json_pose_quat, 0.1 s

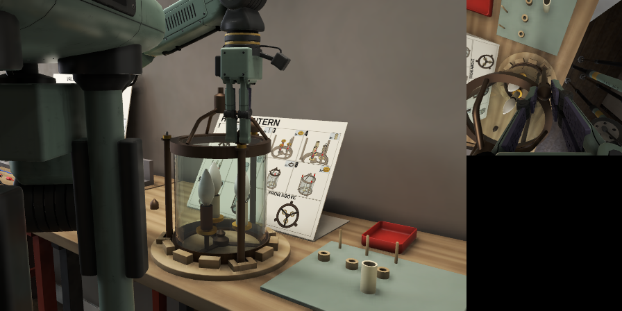R 391 -267 274, 0 1 -100, -97 24 0, 23. Base. Camera -378 -348 367, 98 12 -18, 12 -99 0
{"arm": {"position": [0.391, -0.267, 0.274], "rotation": [0.002, -0.618, 0.786, 0.002], "gripper": 0.023}, "base": [0.000, 0.000, 0.000]}

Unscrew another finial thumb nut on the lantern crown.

{"arm": {"position": [0.392, -0.269, 0.274], "rotation": [0.001, -0.798, 0.603, -0.004], "gripper": 0.019}}
